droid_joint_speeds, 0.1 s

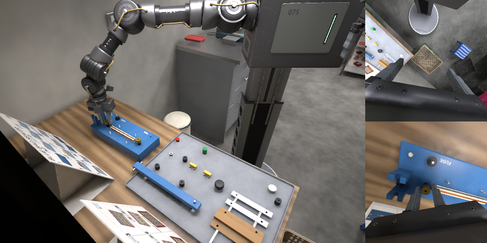R joints 42 94 -97 64 -39 24 75, 166 -812 89, 0 0 -100, 6 100 0, 27. L joints 136 20 -88 140 -64 41 -140, 296 112 466, 0 0 -100, 0 100 0, 110. Torso joints 891. Camera 922 -393 714, -77 -5 -64, -5 100 -2

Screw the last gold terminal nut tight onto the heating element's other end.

[-0.25, 0.02, 0.22, 0.05, 0.04, -0.03, -2.10, 0.75, 0.00, 0.00, 0.00, 0.00, 0.00, 0.00, 0.00, 0.00, 0.000]
